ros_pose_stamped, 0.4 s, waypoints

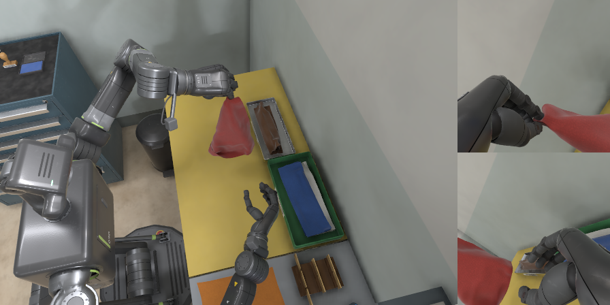R 544 -8 200, -18 98 -9, 98 18 0, 36, tips 15 21 124, 21 73 126, 4 72 125, -13 73 122, -28 75 109. L 523 195 422, 44 38 -81, -89 30 -34, 0, tips 12 -41 124, 22 -52 126, 4 -47 124, -12 -47 122, -28 -49 109. Base. Camera 431 -357 1037, 7 51 -86, 97 -23 -6
right_pose: {position: {x: 0.5442, y: -0.0076, z: 0.1998}, orientation: {x: -0.473, y: -0.565, z: -0.434, w: 0.518}}
right_gripper: {position: 0.0362}
right_thumb: {thumb_x: 0.0150, thumb_y: 0.0214, thumb_z: 0.1245}
right_index: {index_x: 0.0206, index_y: 0.0729, index_z: 0.1257}
right_middle: {middle_x: 0.0041, middle_y: 0.0724, middle_z: 0.1251}
right_ring: {ring_x: -0.0125, ring_y: 0.0732, ring_z: 0.1217}
right_little: {little_x: -0.0278, little_y: 0.0749, little_z: 0.1090}
left_pose: {position: {x: 0.5226, y: 0.1952, z: 0.4217}, orientation: {x: -0.591, y: 0.746, z: 0.015, w: 0.305}}
left_gripper: {position: 0.0000}
left_thumb: {thumb_x: 0.0124, thumb_y: -0.0408, thumb_z: 0.1241}
left_index: {index_x: 0.0219, index_y: -0.0518, index_z: 0.1261}
left_middle: {middle_x: 0.0040, middle_y: -0.0469, middle_z: 0.1239}
left_ring: {ring_x: -0.0124, ring_y: -0.0469, ring_z: 0.1217}
left_little: {little_x: -0.0276, little_y: -0.0490, little_z: 0.1093}
base: {forward: 0.0000, left: 0.0000, turn_left: 0.000}

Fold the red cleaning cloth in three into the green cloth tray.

right_pose: {position: {x: 0.5442, y: -0.0074, z: 0.1998}, orientation: {x: -0.473, y: -0.565, z: -0.434, w: 0.518}}
right_gripper: {position: 0.0364}
right_thumb: {thumb_x: 0.0151, thumb_y: 0.0212, thumb_z: 0.1245}
right_index: {index_x: 0.0206, index_y: 0.0730, index_z: 0.1257}
right_middle: {middle_x: 0.0041, middle_y: 0.0725, middle_z: 0.1251}
right_ring: {ring_x: -0.0125, ring_y: 0.0735, ring_z: 0.1217}
right_little: {little_x: -0.0278, little_y: 0.0750, little_z: 0.1090}
left_pose: {position: {x: 0.5231, y: 0.1971, z: 0.4220}, orientation: {x: -0.506, y: 0.807, z: -0.023, w: 0.304}}
left_thumb: {thumb_x: 0.0164, thumb_y: -0.0565, thumb_z: 0.1183}
left_index: {index_x: 0.0200, index_y: -0.0393, index_z: 0.1218}
left_middle: {middle_x: 0.0042, middle_y: -0.0456, middle_z: 0.1235}
left_ring: {ring_x: -0.0124, ring_y: -0.0468, ring_z: 0.1217}
left_little: {little_x: -0.0270, little_y: -0.0493, little_z: 0.1092}
